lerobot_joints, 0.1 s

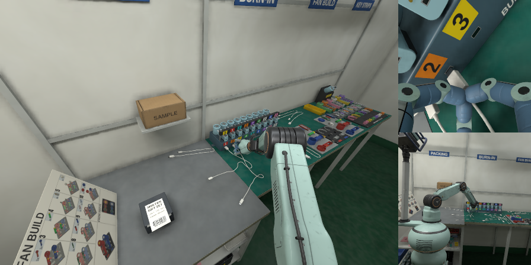R joints 41 60 71 91 34 58, 623 -415 30, 76 0 -66, -65 -10 -75, 0, tips 0 -6 131, 8 4 132, -7 4 132. Torso joints 266. Base. Camera 50 169 731, 71 -38 -59, -47 -88 0
{"j1.pos": 41.3, "j2.pos": 60.4, "j3.pos": 70.7, "j4.pos": 91.0, "j5.pos": 33.8, "j6.pos": 57.8, "grip.pos": 0, "thumb_x.pos": 0.0, "thumb_y.pos": -6.5, "thumb_z.pos": 130.8, "index_x.pos": 8.4, "index_y.pos": 4.2, "index_z.pos": 132.0, "middle_x.pos": -7.4, "middle_y.pos": 3.7, "middle_z.pos": 132.3, "t1.pos": 266.3, "forward.pos": 0.0, "left.pos": 0.0, "turn_left.pos": 0.0}

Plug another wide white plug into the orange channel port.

{"j1.pos": 41.1, "j2.pos": 60.7, "j3.pos": 70.2, "j4.pos": 90.7, "j5.pos": 33.7, "j6.pos": 58.3, "grip.pos": 0, "thumb_x.pos": 0.0, "thumb_y.pos": -1.7, "thumb_z.pos": 127.7, "index_x.pos": 1.2, "index_y.pos": 0.8, "index_z.pos": 126.5, "middle_x.pos": 1.6, "middle_y.pos": -1.3, "middle_z.pos": 125.2, "t1.pos": 266.3, "forward.pos": 0.1, "left.pos": 0.0, "turn_left.pos": 0.0}
